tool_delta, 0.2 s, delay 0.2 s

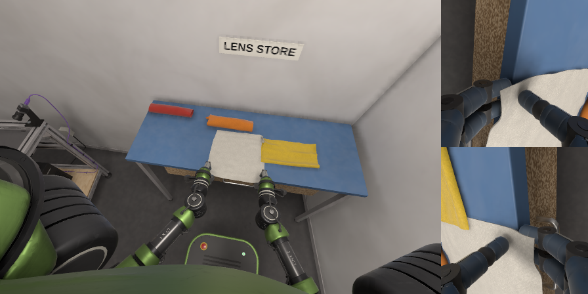R 188 818 318, 6 79 62, -15 62 -77, 11, tips 0 -14 146, 12 13 147, -12 14 147. L -53 818 357, 14 79 60, 5 -61 79, 7, tips 0 12 145, 12 -12 146, -12 -12 146. Base. Camera 1670, 0 86 52, 100 0 0

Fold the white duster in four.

R500503497500500500494t500504499i500496499m500495499 L500498498500500500497t500497500i500503500m500503500 B500500500
